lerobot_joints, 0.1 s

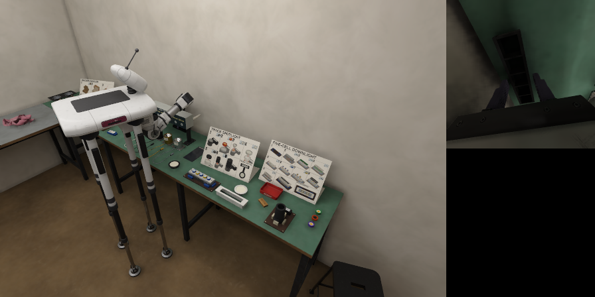R joints -6 114 -129 89 -52 45 -34, 663 395 36, -5 20 -98, -96 -27 0, 51. Torso joints 673. Base. Camera -279 -1540 1247, 49 66 -57, 80 -60 0
{"j1.pos": -5.9, "j2.pos": 113.6, "j3.pos": -129.3, "j4.pos": 89.0, "j5.pos": -52.3, "j6.pos": 44.9, "j7.pos": -33.7, "grip.pos": 46, "t1.pos": 673.1, "forward.pos": 0.0, "left.pos": 0.0, "turn_left.pos": 0.0}

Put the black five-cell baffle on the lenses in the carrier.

{"j1.pos": -5.6, "j2.pos": 112.0, "j3.pos": -128.9, "j4.pos": 88.7, "j5.pos": -54.5, "j6.pos": 44.7, "j7.pos": -32.8, "grip.pos": 46, "t1.pos": 672.5, "forward.pos": -0.1, "left.pos": 0.0, "turn_left.pos": 0.0}
